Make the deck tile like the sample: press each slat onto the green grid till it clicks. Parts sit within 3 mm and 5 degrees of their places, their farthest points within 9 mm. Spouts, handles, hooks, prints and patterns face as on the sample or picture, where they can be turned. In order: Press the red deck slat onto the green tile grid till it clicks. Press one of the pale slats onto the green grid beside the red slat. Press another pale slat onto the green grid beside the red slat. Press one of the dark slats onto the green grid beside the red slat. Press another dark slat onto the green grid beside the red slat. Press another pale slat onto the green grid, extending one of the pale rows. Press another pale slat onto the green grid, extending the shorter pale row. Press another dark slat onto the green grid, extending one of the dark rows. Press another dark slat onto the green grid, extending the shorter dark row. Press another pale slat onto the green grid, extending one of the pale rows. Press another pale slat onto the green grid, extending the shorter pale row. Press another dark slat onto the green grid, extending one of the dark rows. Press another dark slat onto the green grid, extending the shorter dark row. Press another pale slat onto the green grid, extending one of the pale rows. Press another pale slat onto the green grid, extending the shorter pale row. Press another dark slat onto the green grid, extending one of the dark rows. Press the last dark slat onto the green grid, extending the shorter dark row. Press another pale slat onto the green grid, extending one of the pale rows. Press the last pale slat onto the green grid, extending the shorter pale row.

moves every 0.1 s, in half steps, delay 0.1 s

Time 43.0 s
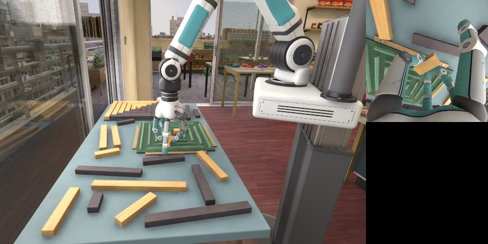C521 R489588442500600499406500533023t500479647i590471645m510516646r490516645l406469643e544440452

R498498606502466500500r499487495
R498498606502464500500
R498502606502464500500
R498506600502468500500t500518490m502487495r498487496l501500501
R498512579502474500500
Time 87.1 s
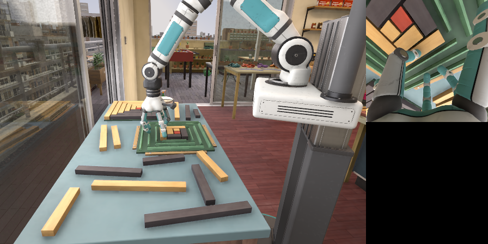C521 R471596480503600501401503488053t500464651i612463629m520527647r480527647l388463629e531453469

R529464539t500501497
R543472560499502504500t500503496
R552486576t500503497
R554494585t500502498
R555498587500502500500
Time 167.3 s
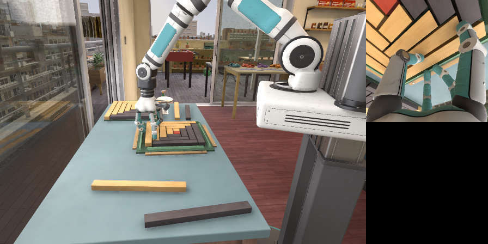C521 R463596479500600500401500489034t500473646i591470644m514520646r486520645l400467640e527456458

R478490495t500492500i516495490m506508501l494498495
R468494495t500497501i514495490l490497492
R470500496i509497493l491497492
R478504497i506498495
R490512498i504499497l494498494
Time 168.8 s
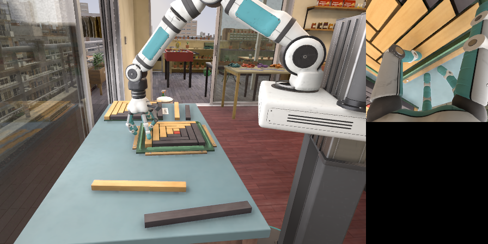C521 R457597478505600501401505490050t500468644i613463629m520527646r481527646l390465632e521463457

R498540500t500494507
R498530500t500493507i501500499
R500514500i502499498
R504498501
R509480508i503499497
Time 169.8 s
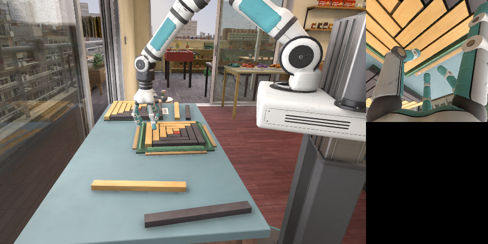C521 R462589488499600501400499490053t500465648i611464631m520527646r481527646l390465632e529455460

R554498585
R554500585500504500500
R554500583
R554498583500502498500
R554498585500504498500
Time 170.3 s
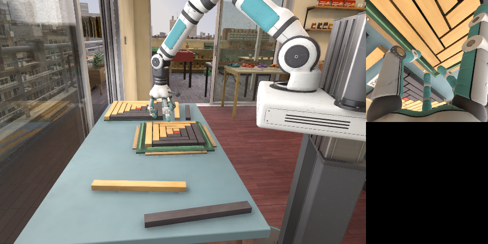C521 R476589511500600500400500493052t500466646i611464631m520527646r481527646l390465632e536454471

R552500584502504500500
R554500583
R554498583500502500500
R554498583500504500500
R554500583
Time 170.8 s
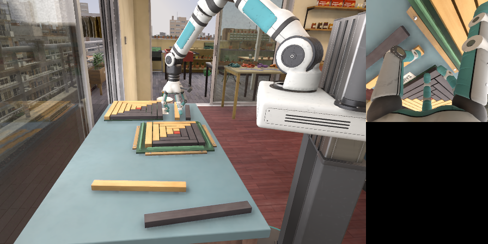C521 R491589535499600500400499496052t500466646i611464631m520527646r481527646l390465632e543455483

R552500582502504498500
R552500582
R551502580500504500500
R548504573
R539510557502502500500
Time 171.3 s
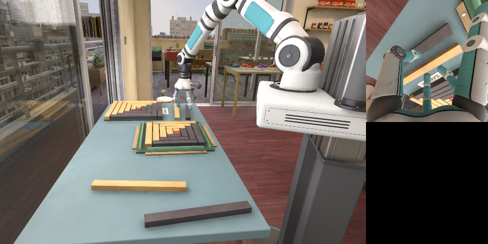C521 R505590558500600500400500499052t500466646i611464631m520527646r481527646l390465632e550460494

R527516538
R514518519
R505518505
R500514498
R500508498
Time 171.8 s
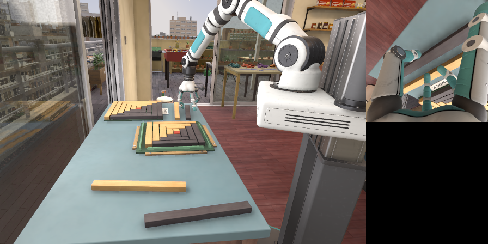C521 R509595565500600500400500500052t500466646i611464631m520527646r481527646l390465632e552466500

hold
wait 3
R501498496
R501498494
hold
hold
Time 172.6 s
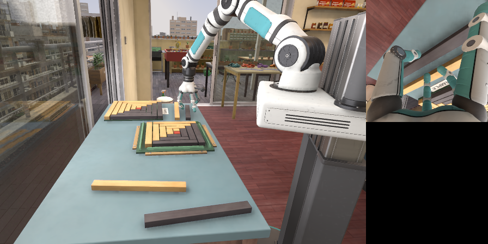C521 R509595565500600501400500500052t500466646i611464631m520527646r481527646l390465632e551466500

R500502498l497499497
R500514498500502500500t500503500m498497500r501498500
R501526496t500507500m496494500r503495500
R500528498t500510500m494492500r505492500
R500520498t500511500m494491500r506491500
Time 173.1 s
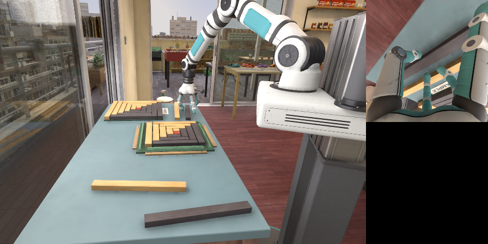C521 R509599565500600501400500501047t500469646i611464631m518525647r481526646l390465632e551468501

Rm496494500r506491500
R502500498t500504498i501500499m498496498r502497498
Rt500508495i499501501m496494496r504495496l500499500
Rt500514492i496501504m493490493r506492494l503501502
Ri494502505m493490494r506491495l505502504
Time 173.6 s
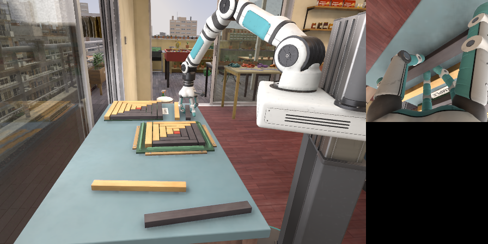C521 R509602565500600501400500501028t500478646i610464632m513518646r487518645l391465633e550470501

R500496498t500514493i494502505m494489494r505491495l506502505
R500494498i494502504l506502505
R500490498i495501504m496489495r504491496l506502504
R500478498i496501503l504501503
R501464496i495502503r503490496
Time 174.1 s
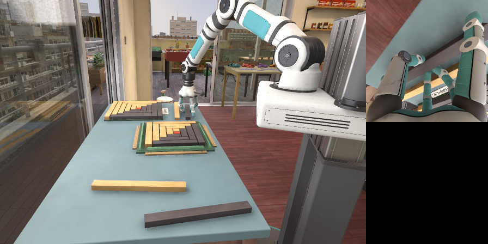C521 R509601565500600501400500501025t500480645i601467639m511517645r489517645l399467639e550469501

R500454490500502500500i498501501l503501502
R500452480500508500500r503490495l501500500
R496456452500516500500i497501501m497489495
R493466427500524500500i496501502r503490495l501500501
R489478408500532500500i495501503l505502503
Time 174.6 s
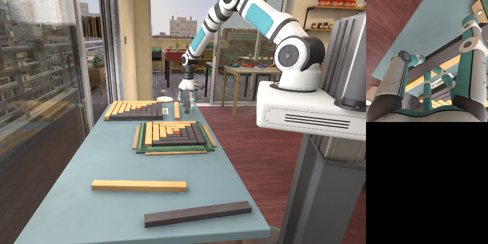C521 R508589557500600501400500509025t500479646i596469642m511517645r489517645l401468640e552457493

R488490399498536500500i495502503m497489495l504501502
R489496398498536500500i496501502r502490496l499500499
R489498398500536500500
R489498398500536500500
R489498398498536500500
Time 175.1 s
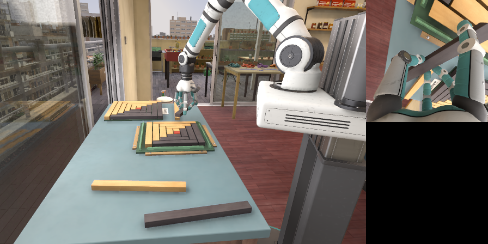C521 R505588533500600501408500539025t500479646i590470645m511517645r488517645l407470644e551449482

R489498398498536500500t500514492i499501500m498488495r502490495
R489498398500536502500
R491498398500536502500
R491498398498536500500
R488498399498538500500
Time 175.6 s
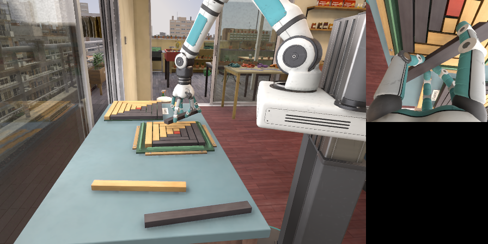C521 R502588505500600501427499568025t500479646i589471645m512516645r489517645l405469643e549442469

R488498399498538502500
R489498398498536502500r501490496
R491498398498536500500
R490498400500536500500
R488500399500536502500
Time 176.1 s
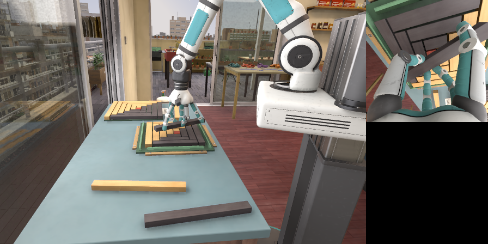C521 R499588476501600501454500589025t500479646i589471645m512516645r488517645l405469643e547438455

R488502401498536502500
R491504406498534500500
R493512427498528500500t500515492m499488495r500489496
R496520450498520502500
R497522475498510502500
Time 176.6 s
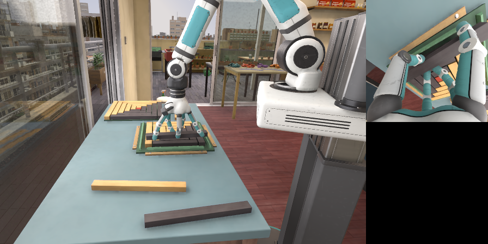C521 R495590450501600501486499599025t500479646i589471645m512516645r488516645l405469643e543438442

R502522492
R502518500
R502512502
R502504502
hold
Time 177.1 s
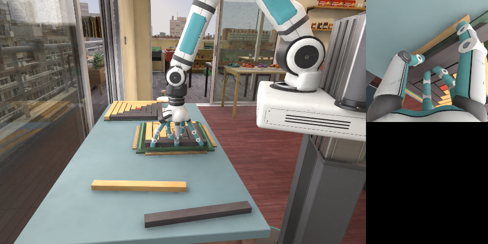C521 R495595447501600500489500599025t500479646i589471645m512516645r488516645l405469643e539441442

hold
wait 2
R504498503
R503498505m500487495
hold
hold
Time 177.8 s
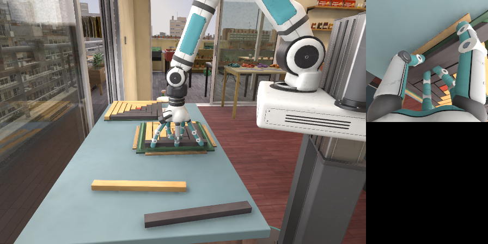C521 R495595448501600500489500599025t500479646i589471645m512516645r488516645l405469643e539441442

hold
R502502500t500508496m500494498r500495498l497499498
R502506502t500501500m499500500r500500501l499500500
R502506502t500499500m500501500r500501500
Rm501501500r499501500
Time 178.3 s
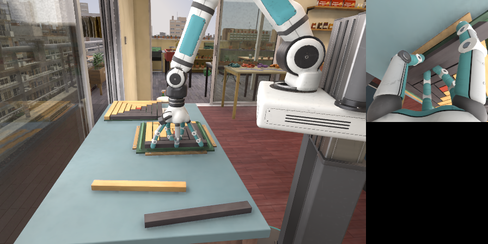C521 R495596448501600500489500599027t500476647i589471645m512517646r488517646l405469643e538442443

Rt500500499
Rt500500499i502499499m502502500r498502500
R502494498t500496499i506498497m505506500r496505500l496498497
R504488493t500491500i512496493m509511501r492510501l490496493
R505490478t500491500i513496492l487496491
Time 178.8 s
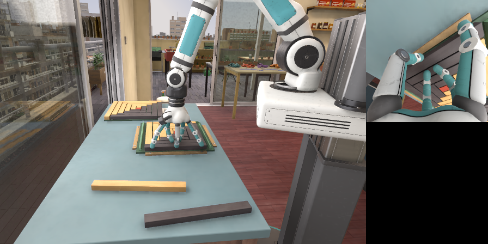C521 R495596448501600500489500599035t500474646i593470643m515520645r485520645l403469642e538442442

R507494469t500494501i513496491m504506501l488496491
R504498470i510497493l492498493
R504504480i507497494l496499496
R504514491i506498495l496499497
R502522498
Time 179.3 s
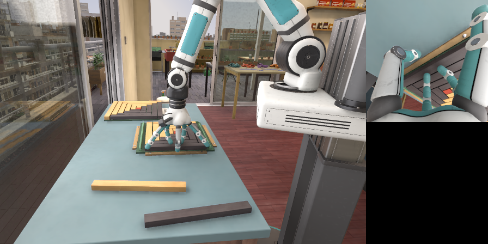C521 R496596441501600500489500599052t500466647i609465632m520527646r480527646l390464631e539441439

R504532501r501500501l498499498
R504542499m501501502
R505540497r502502503
Rm501503505r502503505
R505538495m502504506r503504506
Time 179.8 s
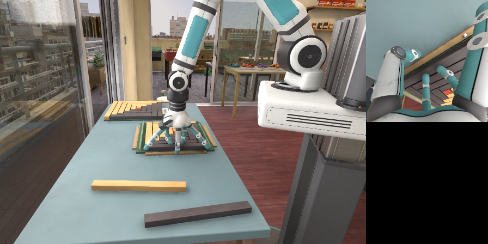C521 R496597442499600503489496599050t500466647i612464630m519525643r478525643l387463629e537442438

Rm502505506r503505506
Rm503507507r503506507
R505534495r503507507
R505528495m504509507r503508507
R505516495r503509506
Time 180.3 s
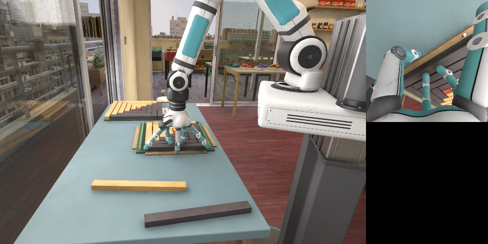C521 R496597442499600504489496599048t500466647i612464630m519524645r479524645l387463629e537442438

R505500497m504510505r503510505
R504486491
R506472483m504508502r500508502
R512466462m500499499r498499499
R517472436498498500500m498495497r498495497
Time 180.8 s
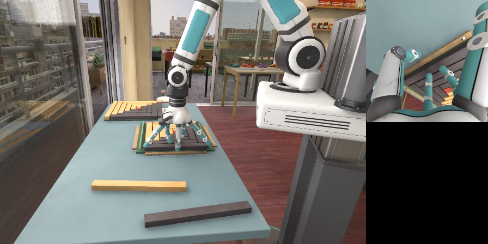C521 R497591436501600501489500599059t500466647i612464630m522533650r482533650l387463629e543438436

R519482418500496500500m498494497r498494497
R519492410500496500500
R521498408498496500500m499498499r499499499
R521500408
R521500408498498502500
